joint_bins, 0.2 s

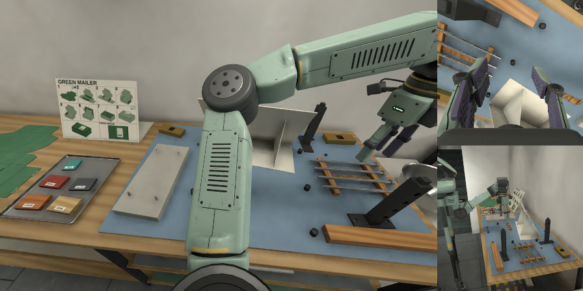R joints -4 118 71 90 62 106 -118, 543 -359 286, 1 -2 -100, -39 92 -2, 62. Torso joints 598. Base. Camera 240 3 555, 75 3 -66, 3 -100 0

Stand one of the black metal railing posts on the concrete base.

158 128 139 106 133 131 152 133 128 128 128 128
